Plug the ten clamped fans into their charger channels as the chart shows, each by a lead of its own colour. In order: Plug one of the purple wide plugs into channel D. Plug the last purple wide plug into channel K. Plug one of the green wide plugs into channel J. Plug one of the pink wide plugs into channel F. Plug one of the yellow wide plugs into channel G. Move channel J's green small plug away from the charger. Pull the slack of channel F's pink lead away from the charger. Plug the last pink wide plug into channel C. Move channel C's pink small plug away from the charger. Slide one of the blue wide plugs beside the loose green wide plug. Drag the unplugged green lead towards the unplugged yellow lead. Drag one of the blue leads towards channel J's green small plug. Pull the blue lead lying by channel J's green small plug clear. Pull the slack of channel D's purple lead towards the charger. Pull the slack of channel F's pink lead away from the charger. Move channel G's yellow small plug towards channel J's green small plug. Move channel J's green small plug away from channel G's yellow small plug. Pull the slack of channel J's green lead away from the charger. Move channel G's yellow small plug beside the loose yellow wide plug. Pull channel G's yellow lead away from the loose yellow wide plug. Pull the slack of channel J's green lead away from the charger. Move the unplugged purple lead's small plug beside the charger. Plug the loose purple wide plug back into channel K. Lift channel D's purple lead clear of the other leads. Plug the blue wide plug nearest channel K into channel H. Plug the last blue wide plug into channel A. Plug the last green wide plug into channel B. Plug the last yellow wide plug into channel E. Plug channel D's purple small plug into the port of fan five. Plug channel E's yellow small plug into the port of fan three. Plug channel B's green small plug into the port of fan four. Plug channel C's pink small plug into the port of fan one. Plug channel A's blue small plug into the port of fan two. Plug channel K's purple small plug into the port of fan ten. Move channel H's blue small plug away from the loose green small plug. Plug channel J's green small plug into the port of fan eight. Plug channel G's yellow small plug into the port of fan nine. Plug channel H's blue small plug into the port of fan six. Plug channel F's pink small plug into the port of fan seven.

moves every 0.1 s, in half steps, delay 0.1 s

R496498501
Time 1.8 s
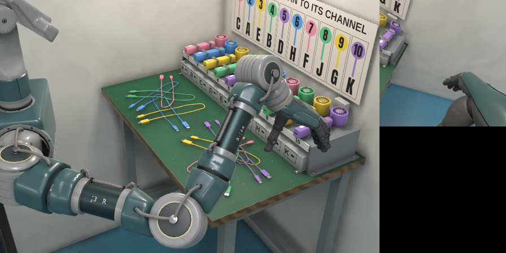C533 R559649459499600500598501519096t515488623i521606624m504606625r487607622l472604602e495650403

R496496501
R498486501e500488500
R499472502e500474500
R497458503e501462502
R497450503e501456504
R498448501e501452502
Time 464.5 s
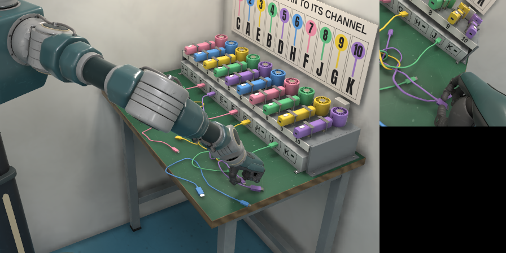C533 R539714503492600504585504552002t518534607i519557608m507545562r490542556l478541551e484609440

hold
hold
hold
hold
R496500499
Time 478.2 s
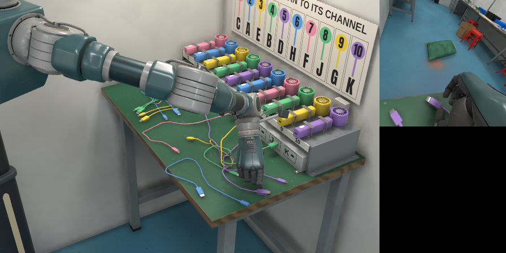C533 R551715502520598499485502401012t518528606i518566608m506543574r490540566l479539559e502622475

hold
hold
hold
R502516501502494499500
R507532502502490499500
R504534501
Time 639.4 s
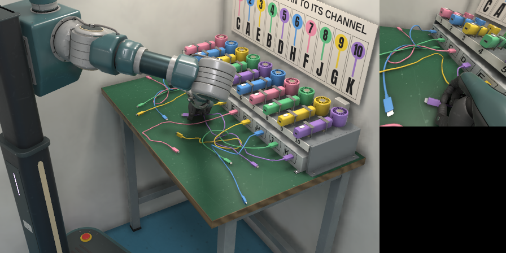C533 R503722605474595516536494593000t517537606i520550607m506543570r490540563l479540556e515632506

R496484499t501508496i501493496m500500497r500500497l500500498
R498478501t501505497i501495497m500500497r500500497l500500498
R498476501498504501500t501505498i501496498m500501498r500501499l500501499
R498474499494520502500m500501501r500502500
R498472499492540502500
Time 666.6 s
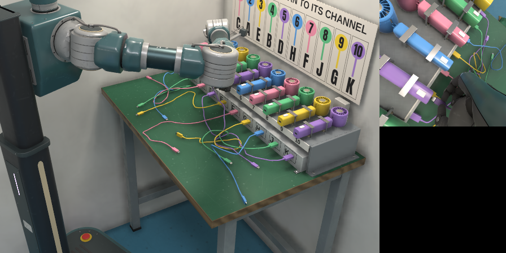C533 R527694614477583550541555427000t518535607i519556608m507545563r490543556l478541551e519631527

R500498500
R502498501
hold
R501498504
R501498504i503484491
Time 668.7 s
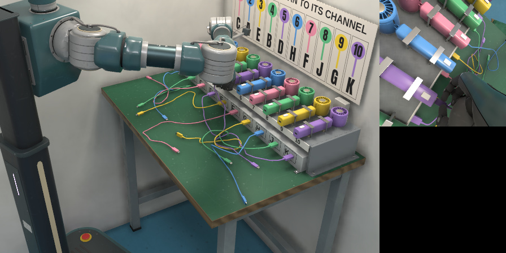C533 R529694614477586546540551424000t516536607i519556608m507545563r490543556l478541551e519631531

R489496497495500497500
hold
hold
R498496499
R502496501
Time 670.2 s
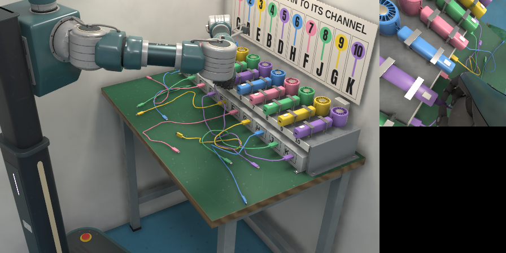C533 R529693615479588543541548422000t516536607i519556608m507545563r490543556l478541551e519631533

R501502504
R504500505
R506500505
R507498504
hold
R508500506
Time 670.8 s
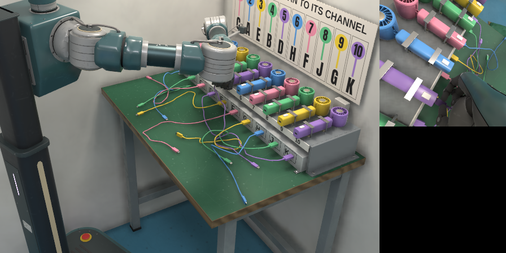C533 R529694615486587546541548422000t516536607i519556608m507545563r490543556l478541551e519631532

R511500507
hold
Rt507521483
hold
hold
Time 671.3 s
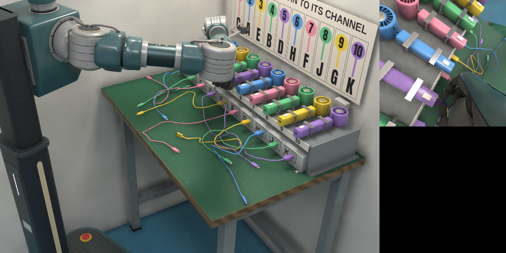C533 R530694615485587546541548422000t515536607i519557608m507545563r490543556l478541551e519631532

R509498508505502496500
R509498508509504495500
R508498506503506491500
R507498504496506487500
R508498506502506491500
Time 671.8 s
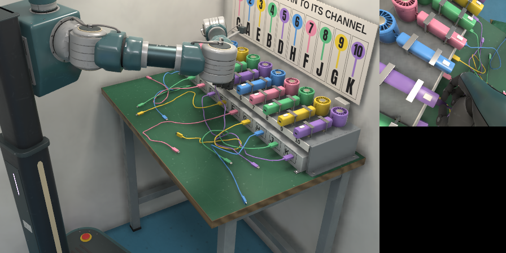C533 R530694616491587549541548422000t516536607i519556608m507545563r490543556l478541551e519631531

R508498506511506497500
R510498505510504497500
R511496507502504493500
R511496507
R511496507499502496500
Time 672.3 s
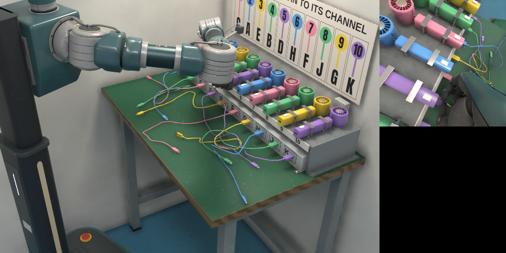C533 R530694616496586551540548422000t516536607i519557608m507545563r490543556l478541551e519632531

Rt505519487i504481486
hold
R510496505t504515490i503485490
R505498503t502505497i501494497
R500498500t501500500i501500500
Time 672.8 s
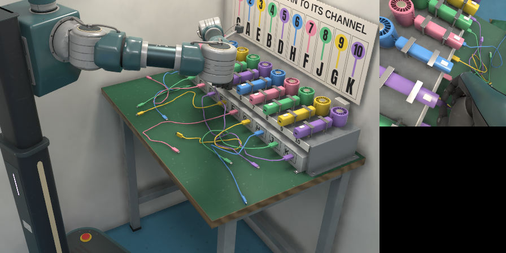C533 R531694616497586551540548422000t514535607i518556608m507545563r490543556l478541551e519632531

Rt501499500i500502500
R498496501t501498500i500503500
R497488497t501498500i500503500
R493478492t501495500i500505500m500500502r500499501l500499501
R487466485t501494500i499507500m500499506r500497503l500499504
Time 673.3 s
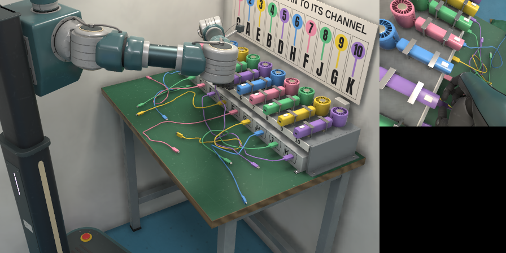C533 R531693616497586551540548422005t515532607i519559608m507545563r490543556l478541551e519631530

R480464481t502496500r500498506l500499503e501478483
R483474486m499500506r500499504l501498504e500486487
Rm499500506r500500503l501498503e500494494
Ri500500499r500500502l501499503
Rt500501499r500500502
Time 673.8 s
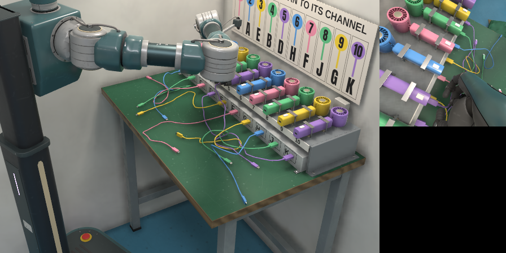C533 R529687613497586551540548422012t517528607i518566608m506544572r490540562l479539557e519628527

R492498500500504500500r500500502l500500502
R460498500498524499500r500500502
R427498501493548498500r500500502
R409500504491560497500r500500502
R407500505489564499500
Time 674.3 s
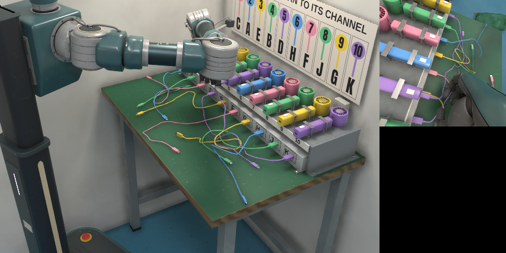C533 R520687613509587548523545414011t517528606i518566607m506544574r490540565l479538559e519629531

R407500503490564501500e496490568
R409498503490564501500e495470566
R409498503492562500500e492472563
R409500503490562503500e488476564
R409500503491564505500e486488558
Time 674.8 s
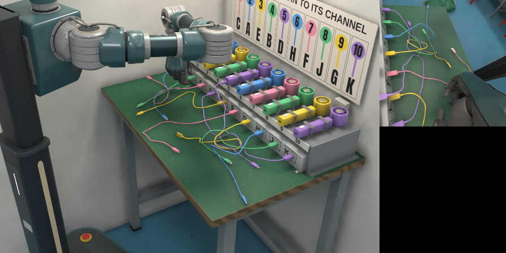C533 R498687613531590529473538412011t517529606i518566607m506544574r490540566l479538559e518626549

R413500503492564507500e487502546
R423506502494564506500
R438518502494564508500
R454530501494564508500
R466532504495564510500
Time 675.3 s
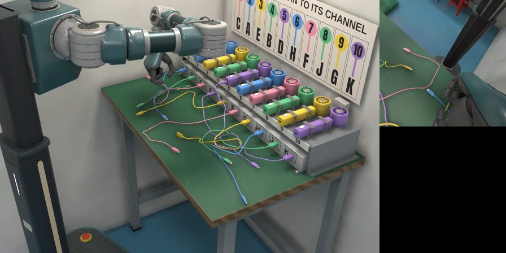C533 R479690612536593503427530438011t517529606i518566607m506544574r490540566l479538559e514627559

R470534503497564509500
R471536502498564509500e503540476
R473536500498562509500
R475536499499562511500
R473534502501562510500
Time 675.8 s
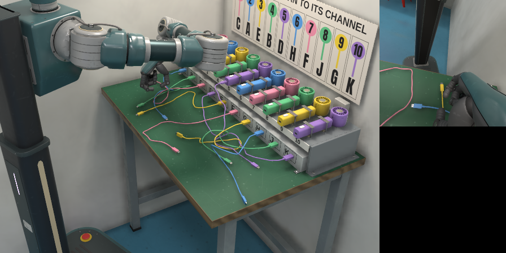C533 R472699612524595482403521486011t517529606i518566607m506544574r490540566l479538559e515636556

R473538500503562510500
R473538500503562510500
R472536498503564510500
R472536498505564509500
R473536500507562508500
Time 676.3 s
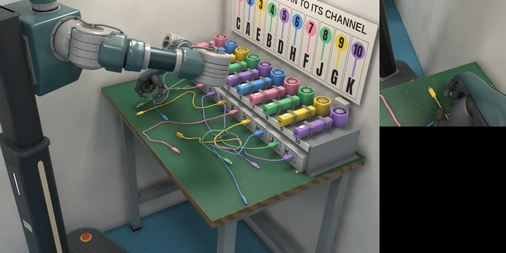C533 R465708612505597475407514535011t517529606i518566607m506544574r490540566l479538559e516643545

R473536500507562508500
R472534498506558506500
R480522498506538505500
hold
hold
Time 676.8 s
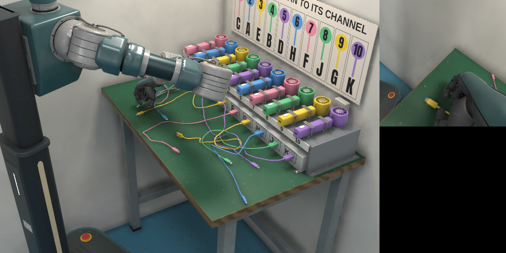C533 R459716612488598482435506575011t517529606i518566607m506544574r490540566l479538559e515647533

hold
hold
R501518496498510499500
R504532493498518499500
R502534493498514499500
R499524498500506500500
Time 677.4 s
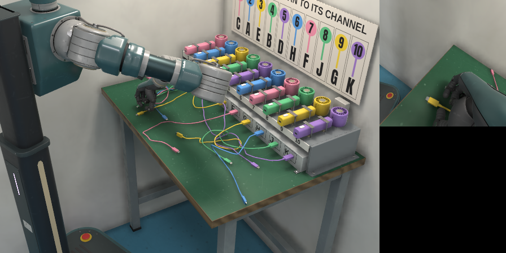C533 R459720611487597482440507580011t517529606i518566607m506544574r490540566l479538559e515649531

R498518501e499502504
R498514501
hold
hold
Ri499501502
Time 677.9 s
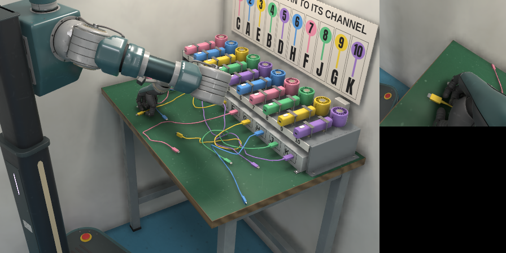C533 R459724611486598483442506582011t517529606i518565606m506544574r490540566l479538559e515650532

hold
Rt500502501i499499502
Rt500504500i500497501
Rt500504500i500496501
Rt500504500i500496501
Ri500496501
Rt500502500i500496501
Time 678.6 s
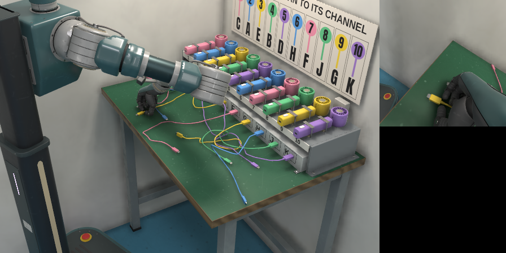C533 R459724612486598483442506582004t517533606i518561607m506544574r490540566l479538559e515650532

Rt500502500i500496501
Rt500502500i500496501
Rt500502500i500496501
R499506496t500502500i500495501
Rt500503500
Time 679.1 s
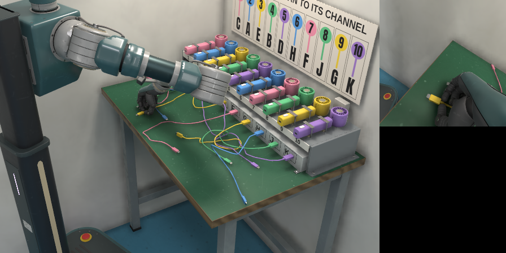C533 R460724612486598483442506582000t517536607i519556608m506544574r490540566l479538559e515650532

Rt500498500i501495500
Rt501506496i501493496m500500499r500500499l500501499
Rt502515491i503486491m500500497r500500497l501501498
R499504496t502518490i503486490l501501497
R499496496t502516491i503487492m500500497r500500497
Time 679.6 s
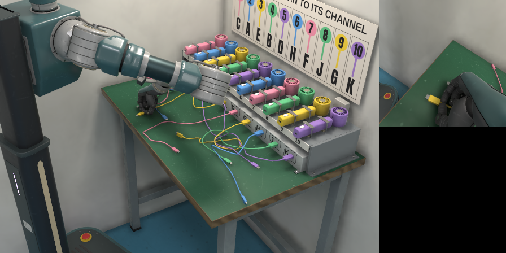C533 R460724612486598483442506582000t518538605i519552606m506544572r490540564l479539558e515650532

R497488497i503486491m500500497r500500497l500500498
R498478499t502514492i503488493m500500497r500500497l500500498
R501470502499496498500t501511494i502490495m500500497r500500497l500500498
R513448515501478498500t501507496i501493497m500500497r500500497l500501498
R527430525502456499500t501504498i501496498r500501498
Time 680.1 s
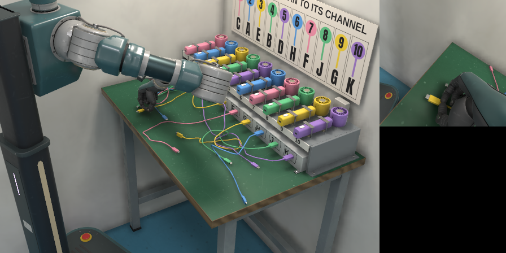C533 R460720611487597482442507581000t517539606i519552607m506544568r490540560l479540554e515648531

R529436527502444499500r499502500
R523458522502440499500m500500501l500500501
R516476518502440501500m500500503r500500502l500500502
R515484516501440502500
R515488514500442500500
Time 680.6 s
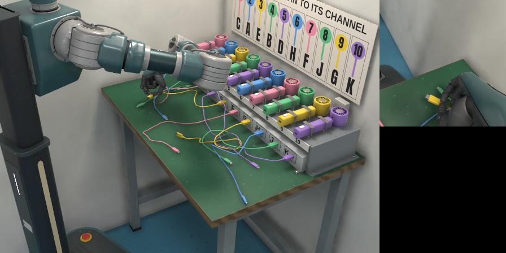C533 R467707617496598480410505543000t517538606i519552608m506544568r490541560l478541554e516644542

R515488514502442499500
R513488515502442499500
R513488515502442499500
R515490514500440500500
R514490512501440502500
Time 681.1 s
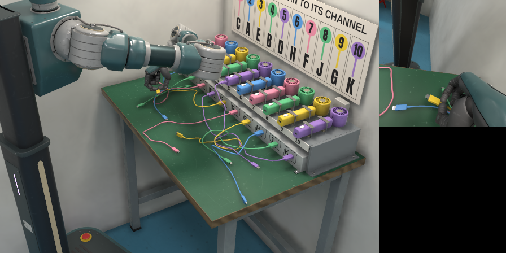C533 R471705621505598482400505498000t517538606i520552608m506544568r490541561l478541555e513643557

R515488514501442502500
R514488512502442501500
R515488514502442499500
R514490512500442500500
R516490512500442500500e482466549
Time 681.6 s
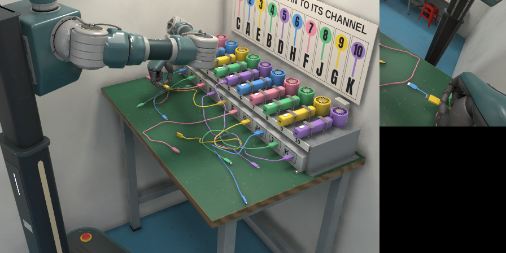C533 R477702625512599489418503444000t517538606i520552608m506544568r490541561l478541555e508641570

R516488512501442502500e483446549
R517486514501442502500e482440545
R515488514499442502500e479444540
R514488512498442501500e475444543
R516488512498442501500e477444536
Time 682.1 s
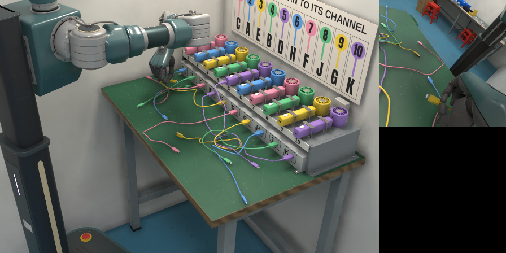C533 R481699629513599495456502410000t517538606i520552608m506544568r490541561l478541555e503629581

R516488512499442502500
R516488512499442502500e483464520
R516492512498442501500e486472515
R517488514500442500500
R516488512498440501500
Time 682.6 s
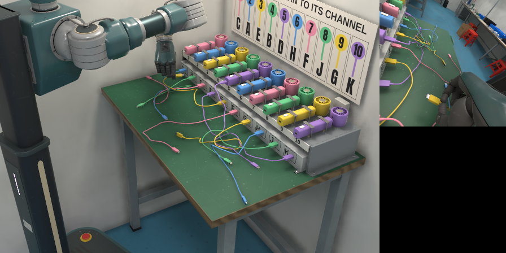C533 R486697632513599501501501400000t517538606i519552608m506544568r490541561l478541555e499618587

R519486513498442501500
R524490518498452501500
R531492520498462501500
R521496514498478501500
R508498506500492500500
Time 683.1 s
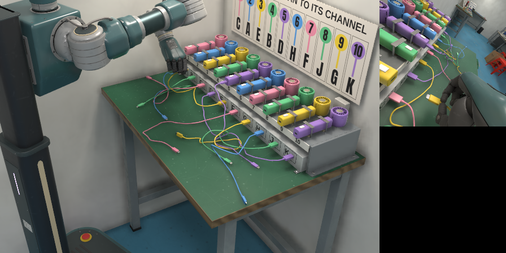C533 R493694636510599504548499412000t517538606i519552608m506544568r490541561l478541555e498614587

R498498501
hold
hold
hold
R516500512497508505500
R535498525495514510500
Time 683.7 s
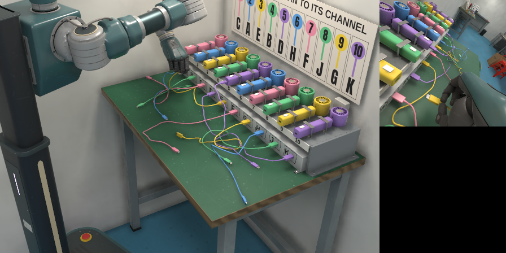C533 R493694637510599505549500413000t517538606i519552608m506544568r490541561l478541555e498613587

R546500534493518512500
R541500531495516512500
R532498524498510507500m500500501r500500501l501499501
R521496514499504504500
R510498505
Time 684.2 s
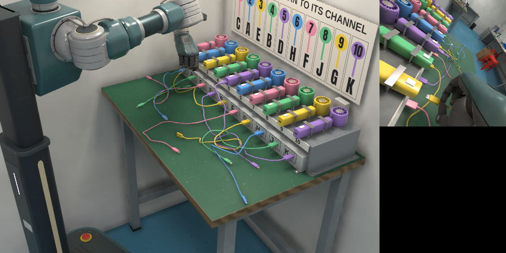C533 R503694644501600500537500407000t517538606i519552608m506544569r490541561l479540555e495618591

hold
R498500499501500498500
hold
hold
R502498501499500502500
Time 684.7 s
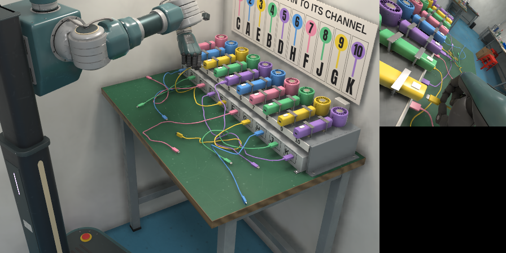C533 R505694644500600500537500407000t517538606i519552608m506544569r490541562l479540556e495619591

R505498503499502504500
R505498503499502502500
R502498501
R501498502
R501498502
